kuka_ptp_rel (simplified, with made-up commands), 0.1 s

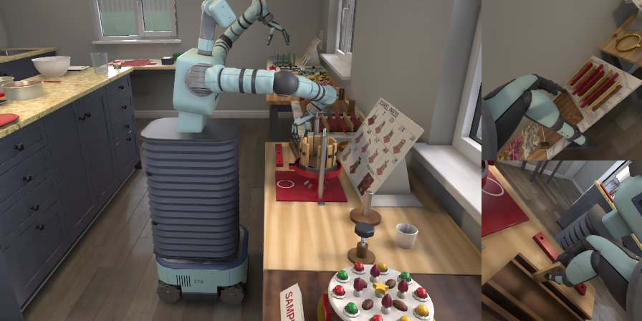R joints 95 39 -93 76 -97 118 6, 465 -122 95, 1 -1 -100, -99 -12 -1, 8, tips 13 26 105, 18 46 106, 3 46 106. L joints -9 100 64 110 138 -116 66, 378 416 429, 0 0 -100, -100 0 0, 81, tips 13 10 103, 18 -89 104, 3 -90 105. Torso joints 202. Base. Camera 322 -1637 629, -7 92 -39, 100 6 -2

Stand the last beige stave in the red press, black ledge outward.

R: PTP_REL {A1 0.82, A2 0.51, A3 0.11, A4 0.59, A5 0.26, A6 0.69, A7 -0.03}
R: GRIP(0.0)
R: SET_thumb({thumb_x 0.1, thumb_y 5.2, thumb_z -2.3})
R: SET_index({index_x 0.0, index_y -3.2, index_z -1.2})
R: SET_middle({middle_x -0.1, middle_y -1.1, middle_z -0.7})
L: PTP_REL {A1 0.00, A2 -0.03, A3 0.04, A4 0.03, A5 0.03, A6 -0.06, A7 0.04}
